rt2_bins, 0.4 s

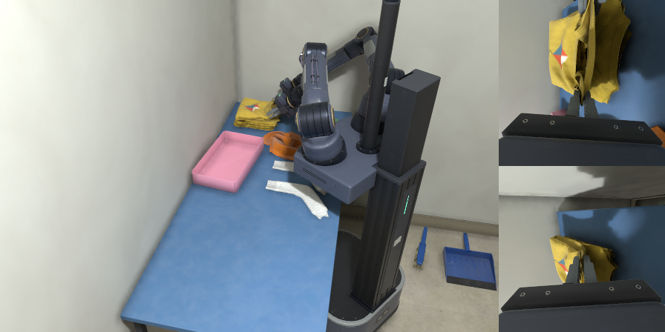R 656 -186 77, 57 51 -64, -52 -39 -76, 7. L 571 -72 75, 66 38 -64, -52 -38 -76, 7. Base. Camera -765 1192 1159, 61 -51 -60, -66 -75 -3

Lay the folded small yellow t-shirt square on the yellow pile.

0 127 128 126 128 129 128 202 127 128 126 127 127 128 201 128 128 128
